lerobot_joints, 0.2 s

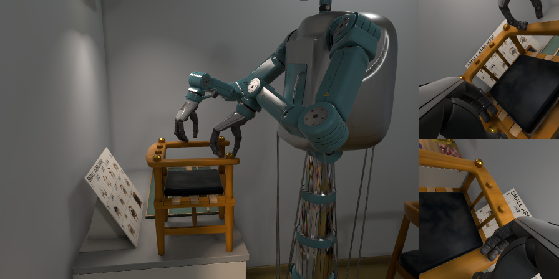R joints 41 28 -45 98 42 -83 15, 466 -141 1106, -19 -9 -98, 85 49 -21, 28, tips 15 25 124, 24 68 126, 6 69 125. L joints 31 36 -61 130 14 -89 59, 356 105 1103, -1 0 -100, -98 19 1, 29, tips 17 -23 125, 24 -68 125, 6 -67 124. Torso joints 551. Base. Camera 494 1166 1387, -8 -97 -22, -100 8 -1
{"right_j1.pos": 40.9, "right_j2.pos": 28.3, "right_j3.pos": -45.1, "right_j4.pos": 98.0, "right_j5.pos": 42.1, "right_j6.pos": -82.7, "right_j7.pos": 15.5, "right_grip.pos": 29, "right_thumb_x.pos": 15.1, "right_thumb_y.pos": 25.2, "right_thumb_z.pos": 124.5, "right_index_x.pos": 23.8, "right_index_y.pos": 68.2, "right_index_z.pos": 125.7, "right_middle_x.pos": 6.2, "right_middle_y.pos": 68.7, "right_middle_z.pos": 125.1, "left_j1.pos": 30.8, "left_j2.pos": 35.7, "left_j3.pos": -61.1, "left_j4.pos": 129.9, "left_j5.pos": 13.6, "left_j6.pos": -89.1, "left_j7.pos": 58.7, "left_grip.pos": 30, "left_thumb_x.pos": 17.4, "left_thumb_y.pos": -23.4, "left_thumb_z.pos": 124.6, "left_index_x.pos": 23.9, "left_index_y.pos": -68.2, "left_index_z.pos": 125.1, "left_middle_x.pos": 6.3, "left_middle_y.pos": -66.6, "left_middle_z.pos": 124.4, "t1.pos": 551.1, "forward.pos": 0.0, "left.pos": 0.0, "turn_left.pos": 0.0}

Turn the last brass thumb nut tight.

{"right_j1.pos": 40.7, "right_j2.pos": 27.5, "right_j3.pos": -46.2, "right_j4.pos": 95.3, "right_j5.pos": 41.8, "right_j6.pos": -82.6, "right_j7.pos": 14.7, "right_grip.pos": 40, "right_thumb_x.pos": 15.2, "right_thumb_y.pos": 25.3, "right_thumb_z.pos": 124.5, "right_index_x.pos": 26.9, "right_index_y.pos": 86.7, "right_index_z.pos": 127.5, "right_middle_x.pos": 6.2, "right_middle_y.pos": 69.1, "right_middle_z.pos": 125.4, "left_j1.pos": 30.8, "left_j2.pos": 39.6, "left_j3.pos": -58.6, "left_j4.pos": 128.8, "left_j5.pos": 16.6, "left_j6.pos": -85.1, "left_j7.pos": 56.9, "left_grip.pos": 29, "left_thumb_x.pos": 15.2, "left_thumb_y.pos": -25.3, "left_thumb_z.pos": 124.3, "left_index_x.pos": 24.0, "left_index_y.pos": -67.8, "left_index_z.pos": 125.3, "left_middle_x.pos": 6.5, "left_middle_y.pos": -68.2, "left_middle_z.pos": 124.8, "t1.pos": 550.5, "forward.pos": 0.1, "left.pos": 0.0, "turn_left.pos": 0.0}
